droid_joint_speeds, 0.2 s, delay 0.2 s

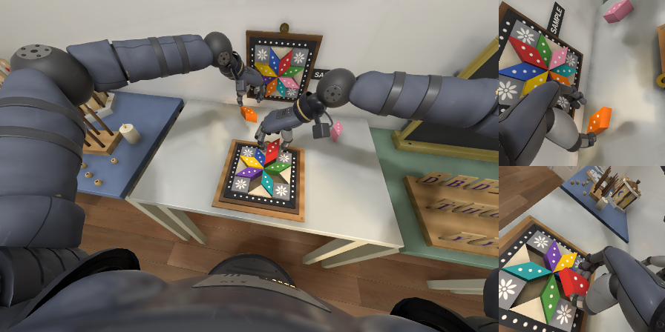R joints 100 35 -103 107 108 -45 -20, 465 -9 93, 0 1 -100, 9 100 1, 30, tips 15 23 124, 24 67 125, 6 68 125, -10 43 56, -22 42 51. L joints 98 31 -102 81 88 -46 -6, 664 88 105, 19 14 -97, -57 82 0, 52, tips 15 -13 124, 24 -81 126, 7 -80 125, -10 -40 66, -21 -39 60. Torso joints 591. Base. Camera 121 10 491, 56 8 -83, 14 -99 0

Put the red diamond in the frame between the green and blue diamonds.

[0.00, 0.00, 0.00, 0.00, 0.00, 0.00, -0.01, 0.84, 0.000, 0.000, 0.000, 0.000, 0.000, 0.000, 0.000, 0.000, 0.000, 0.000, 0.000, 0.000, 0.000, 0.000, 0.000, -0.15, -0.04, -0.02, -0.07, -0.14, 0.14, 0.06, 0.45, 0.000, 0.000, 0.000, 0.000, 0.000, 0.000, 0.000, 0.000, 0.000, 0.000, 0.000, 0.000, 0.000, 0.000, 0.000, 0.000, 0.000, 0.000, 0.00]
